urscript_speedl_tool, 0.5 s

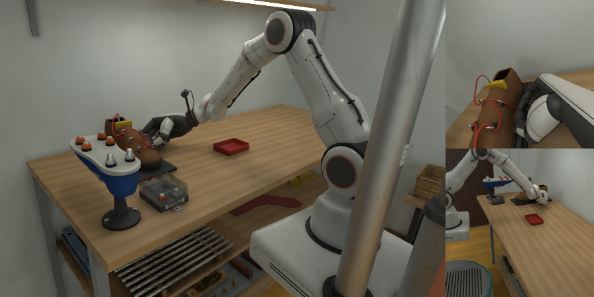R -270 410 1001, -59 57 -57, -65 7 75, 0, tips 24 56 155, 26 76 157, 9 61 105, -14 57 94, -30 56 85. Base. Camera 445, 2 37 93, 100 -4 0

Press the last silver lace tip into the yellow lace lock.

speedl(in_tool([0.017, -0.001, -0.025, 0.00, 0.00, 0.00]), a=5)
rq_move(255)
set_thumb([0.000, 0.004, -0.001])
set_index([0.001, -0.002, -0.001])
set_middle([0.000, 0.000, -0.016])
set_ring([0.000, 0.002, -0.016])
set_little([0.001, 0.002, -0.013])
set_base([0.000, 0.000, 0.000])
